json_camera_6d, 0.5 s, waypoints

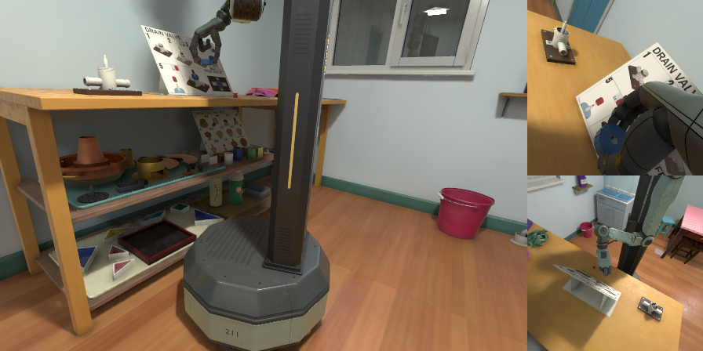R -240 -490 1085, -4 95 32, -99 -1 -11, 48, tips 20 22 149, 31 88 150, 8 89 150, -14 52 68. Base. Camera 836, 5 -95 -31
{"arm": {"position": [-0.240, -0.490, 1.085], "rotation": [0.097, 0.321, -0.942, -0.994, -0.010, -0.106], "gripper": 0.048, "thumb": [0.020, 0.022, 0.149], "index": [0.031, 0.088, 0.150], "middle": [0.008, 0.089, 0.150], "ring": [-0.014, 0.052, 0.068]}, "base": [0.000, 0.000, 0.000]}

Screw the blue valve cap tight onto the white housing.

{"arm": {"position": [-0.358, -0.448, 0.939], "rotation": [0.487, 0.295, -0.822, -0.872, 0.108, -0.478], "gripper": 0.033, "thumb": [0.021, 0.041, 0.145], "index": [0.030, 0.079, 0.148], "middle": [0.008, 0.080, 0.148], "ring": [-0.014, 0.052, 0.068]}, "base": [0.000, 0.000, 0.000]}
